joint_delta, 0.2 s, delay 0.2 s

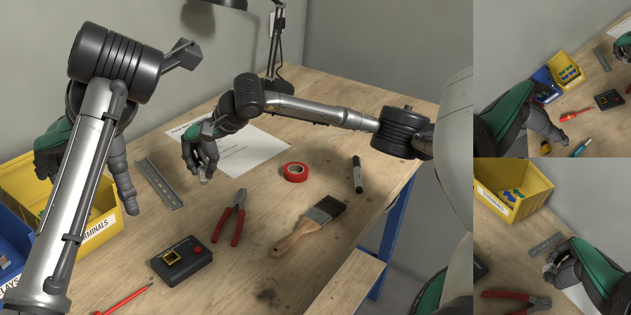R joints 81 32 -59 94 -132 85 -135, 608 -90 98, 0 0 -100, 99 11 0, 17, tips 15 29 125, 21 60 125, 4 61 126, -12 54 122, -28 57 109. L joints 119 55 -72 107 82 -97 50, 493 200 294, 0 0 -100, -100 0 0, 96, tips 15 12 123, 21 -106 124, 4 -106 125, -13 -107 122, -28 -104 102. Torso joints 228. Camera 95 410 626, 53 -63 -57, -77 -63 -1

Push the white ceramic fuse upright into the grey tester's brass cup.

R505401470529479529540485t500507498i500497499m500497499r500500500l500501500
